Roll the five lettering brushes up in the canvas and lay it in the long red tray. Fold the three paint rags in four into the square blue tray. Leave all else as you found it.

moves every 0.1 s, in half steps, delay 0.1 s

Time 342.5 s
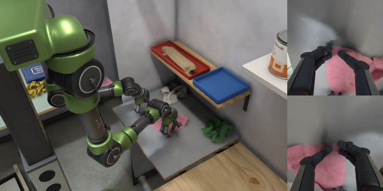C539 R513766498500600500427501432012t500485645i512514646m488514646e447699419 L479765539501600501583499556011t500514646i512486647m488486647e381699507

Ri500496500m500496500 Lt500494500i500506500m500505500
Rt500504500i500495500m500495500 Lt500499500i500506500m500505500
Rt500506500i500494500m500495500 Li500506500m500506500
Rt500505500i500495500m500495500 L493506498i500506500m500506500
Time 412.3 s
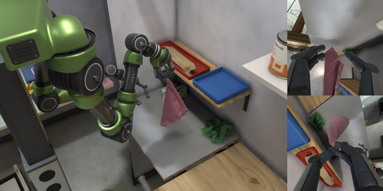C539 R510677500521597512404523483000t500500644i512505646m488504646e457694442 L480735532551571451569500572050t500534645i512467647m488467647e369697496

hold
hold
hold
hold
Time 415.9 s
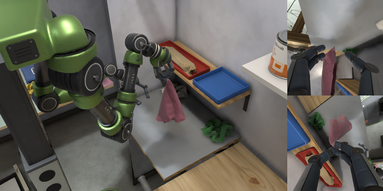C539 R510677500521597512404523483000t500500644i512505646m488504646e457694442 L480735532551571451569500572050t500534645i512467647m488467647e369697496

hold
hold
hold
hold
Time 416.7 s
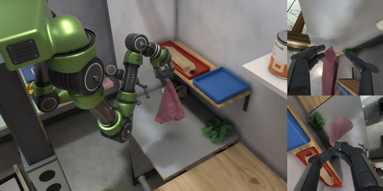C539 R510677500521597512404523483000t500500644i512505646m488504646e457694442 L480735532551571451569500572050t500534645i512467647m488467647e369697496

hold
hold
hold
hold
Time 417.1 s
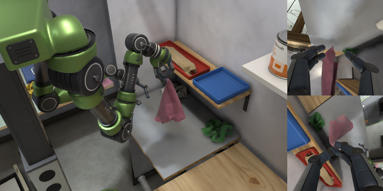C539 R510677500521597512404523483000t500500644i512505646m488504646e457694442 L480735532551571451569500572050t500534645i512467647m488467647e369697496

hold
hold
hold
hold
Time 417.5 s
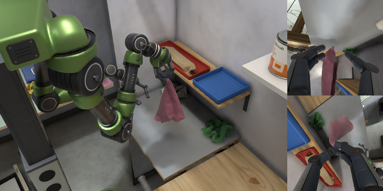C539 R510677500521597512404523483000t500500644i512505646m488504646e457694442 L480735532551571451569500572050t500534645i512467647m488467647e369697496

hold
hold
hold
hold
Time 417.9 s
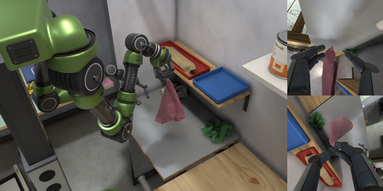C539 R510677500521597512404523483000t500500644i512505646m488504646e457694442 L480735532551571451569500572050t500534645i512467647m488467647e369697496

hold
hold
hold
hold
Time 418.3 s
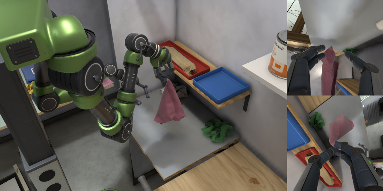C539 R510677500521597512404523483000t500500644i512505646m488504646e457694442 L480735532551571451569500572050t500534645i512467647m488467647e369697496

hold
hold
hold
hold
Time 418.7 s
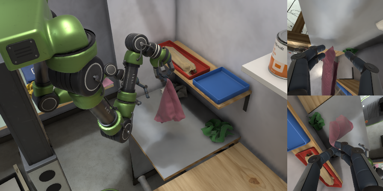C539 R510677500521597512404523483000t500500644i512505646m488504646e457694442 L480735532551571451569500572050t500534645i512467647m488467647e369697496

hold
hold
hold
hold
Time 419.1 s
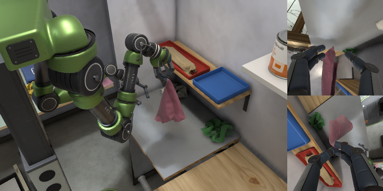C539 R510677500521597512404523483000t500500644i512505646m488504646e457694442 L480735532551571451569500572050t500534645i512467647m488467647e369697496

hold
hold
hold
hold
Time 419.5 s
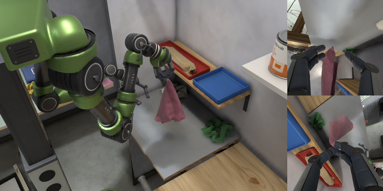C539 R510677500521597512404523483000t500500644i512505646m488504646e457694442 L480735532551571451569500572050t500534645i512467647m488467647e369697496

hold
hold
hold
hold
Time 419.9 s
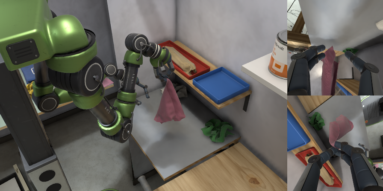C539 R510677500521597512404523483000t500500644i512505646m488504646e457694442 L480735532551571451569500572050t500534645i512467647m488467647e369697496

hold
hold
hold
hold
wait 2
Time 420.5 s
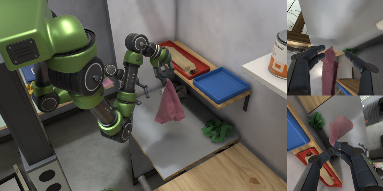C539 R510677500521597512404523483000t500500644i512505646m488504646e457694442 L480735532551571451569500572050t500534645i512467647m488467647e369697496

hold
hold
hold
hold
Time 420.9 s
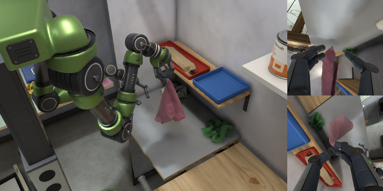C539 R510677500521597512404523483000t500500644i512505646m488504646e457694442 L480735532551571451569500572050t500534645i512467647m488467647e369697496

hold
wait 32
L509496490496500501500t500495500i500505500m500505500
L521492482494500500500
L538486474490500501500i500505500m500505500
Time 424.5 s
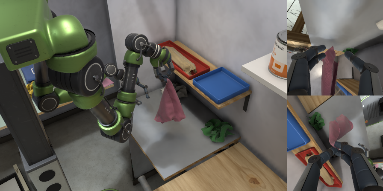C539 R510677500521597512404523483000t500500644i512505646m488504646e457694442 L481734531551570450569501572043t500531645i512470647m488470647e369697496

L548482468488500502500i500502500m500502500
L556480466484500503500t500491498i500507498m500507498
L560478464482500502500t500496499i500503499m500503499
L561478468482502502500t500490497i500508498m500508498
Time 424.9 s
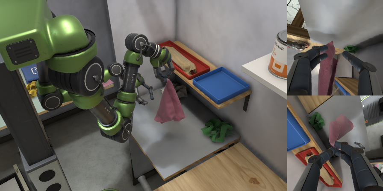C539 R510677500521597512404523483000t500500644i512505646m488504646e457694442 L491731525550566444569509572031t500524644i512476645m488476645e374698501

L563478474480502503500t500503501i500498501m500498501
L566478481480502503500
L566478488478502503500t500506502
L565478492478504503500
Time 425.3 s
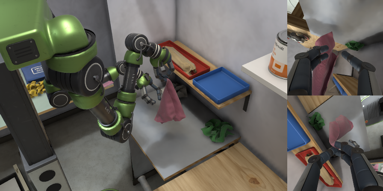C539 R510677500521597512404523483000t500500644i512505646m488504646e457694442 L500728522548561437570517570035t500527645i512474646m488474646e383700507

L560480496480504503500
L550484497484504502500
L539486497485502501500
L525492498
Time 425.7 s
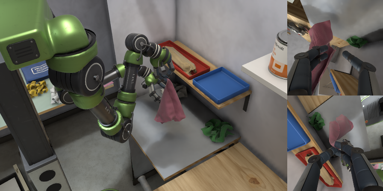C539 R510677500521597512404523483000t500500644i512505646m488504646e457694442 L509725522546554430571525566036t500528645i512474646m488474646e393699511

hold
hold
hold
L497498499
hold
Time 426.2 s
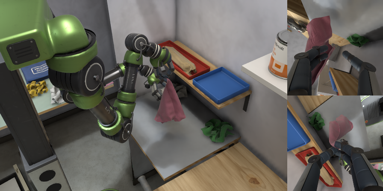C539 R510677500521597512404523483000t500500644i512505646m488504646e457694442 L510725522546553429571526565036t500528645i512474646m488474646e395699512

L500500494t500495500i500504500m500505500
L506502487
L515506476i500504500
L522508467t500495499i500504499m500504499
L527510461t500499500i500501500m500501500
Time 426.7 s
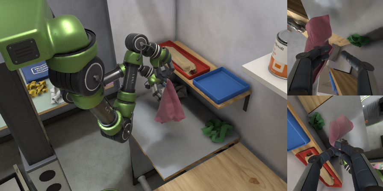C539 R510677500521597512404523483000t500500644i512505646m488504646e457694442 L512725520546553429571526565027t500523645i512478646m488479646e395699512

L528510458t500494498i500504499m500504499
L527510457t500501501i500500501m500499501
L527510455t500502501
L525510455
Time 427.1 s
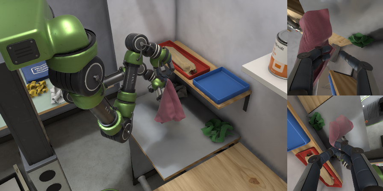C539 R510677500521597512404523483000t500500644i512505646m488504646e457694442 L517727513546553429571526565023t500520645i512480646m488480646e397699512

L523510458m500499500
L519512464
L515508469
L510506480
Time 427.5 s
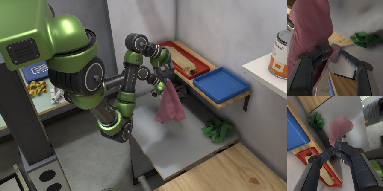C539 R510677500521597512404523483000t500500644i512505646m488504646e457694442 L521729507546553429571526565026t500522646i512479647m488479647e399699512

hold
L502500493
hold
hold
